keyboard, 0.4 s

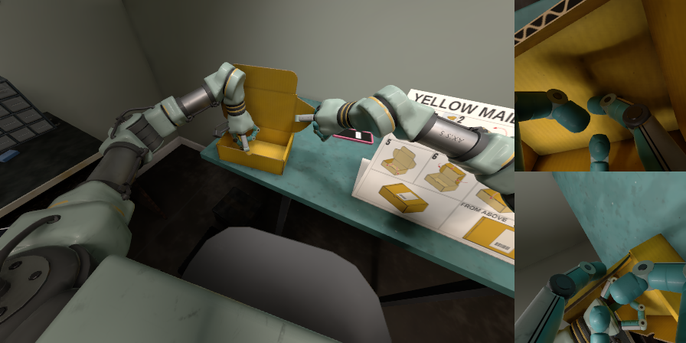R 159 303 482, -35 54 76, -46 61 -64, 10, tips 0 -1 147, 16 9 108, -17 9 108. L -44 431 490, 13 99 -4, -95 14 28, 13, tips 0 -6 142, 16 -10 108, -16 -10 108. Base. Head 17 49. Camera 442, 0 75 66, 100 0 0

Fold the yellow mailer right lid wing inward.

R> a44 s1 i2 q5 j11 x1 L> d2 s1 x1 thumb 0 4 3
